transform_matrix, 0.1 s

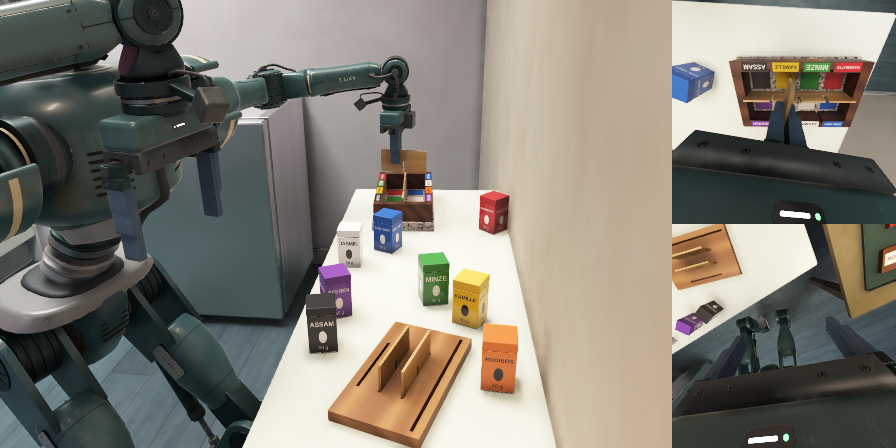R 366 -199 331, 0 0 -100, 0 -100 0, 110. L 275 661 152, 0 -1 -100, -10 99 -1, 3. Base. Camera 775 -619 557, -43 82 -39, 89 45 -5
right matrix: 1.000 0.000 0.000 0.366 0.000 -1.000 0.001 -0.199 0.000 -0.001 -1.000 0.331; gripper: 0.110
left matrix: -0.995 -0.101 0.000 0.275 -0.101 0.995 -0.009 0.661 0.001 -0.009 -1.000 0.152; gripper: 0.003
base: 0.000 0.000 0.000

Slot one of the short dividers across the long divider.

right matrix: 1.000 0.000 0.000 0.366 0.000 -1.000 0.000 -0.199 0.000 0.000 -1.000 0.331
left matrix: -0.968 -0.251 -0.001 0.259 -0.251 0.968 0.000 0.713 0.001 0.000 -1.000 0.147; gripper: 0.000
